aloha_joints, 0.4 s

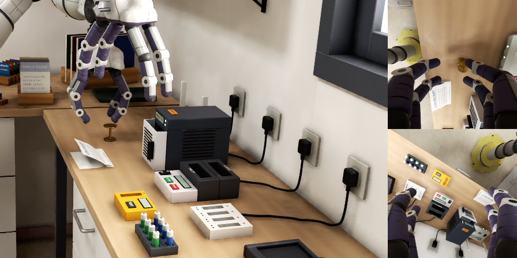R joints 152 23 -124 77 -38 100 86, 646 -233 317, 0 0 -100, -72 69 0, 202, tips 29 -117 235, 29 116 235, -29 116 235, -29 -116 235. L joints 146 35 -121 110 -49 82 74, 568 233 93, 0 0 -100, 97 26 0, 69, tips 29 47 235, 29 -47 234, -29 -47 234, -29 47 234. Torso joints 369. Camera 652 -1809 689, 11 95 -30, 99 -9 7
[2.542, 0.615, -2.116, 1.917, -0.859, 1.425, 1.296, 0.34, 0.029, 0.047, 0.235, 0.029, -0.047, 0.234, -0.029, -0.047, 0.234, -0.029, 0.047, 0.234, 2.660, 0.396, -2.168, 1.347, -0.656, 1.744, 1.494, 1.00, 0.029, -0.117, 0.235, 0.029, 0.116, 0.235, -0.029, 0.116, 0.235, -0.029, -0.116, 0.235, 0.369]

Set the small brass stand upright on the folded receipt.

[2.538, 0.618, -2.123, 1.905, -0.867, 1.436, 1.291, 0.34, 0.029, 0.048, 0.234, 0.029, -0.048, 0.235, -0.029, -0.047, 0.234, -0.029, 0.047, 0.234, 2.659, 0.395, -2.168, 1.345, -0.656, 1.746, 1.494, 1.00, 0.029, -0.117, 0.235, 0.029, 0.116, 0.235, -0.029, 0.116, 0.235, -0.029, -0.116, 0.235, 0.369]
